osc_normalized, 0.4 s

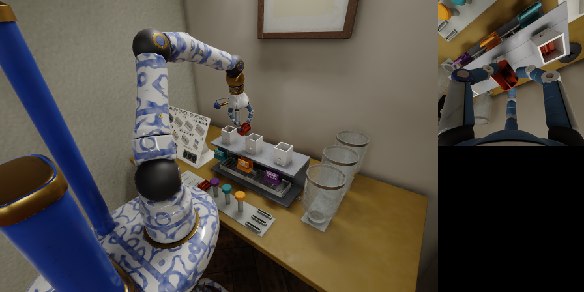R 550 77 299, 10 -1 -99, 90 43 9, 38, tips 0 -32 146, 15 9 142, -27 17 146. Base. Camera -167 -394 716, 65 55 -52, 60 -79 -8

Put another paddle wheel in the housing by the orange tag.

[0.152, -0.180, -0.050, 0.001, -0.021, 0.000, 0.68, 0.000, 0.000, 0.000, 0.000, 0.000, 0.000, 0.000, 0.000, 0.000, 0.000, 0.000, 0.000]
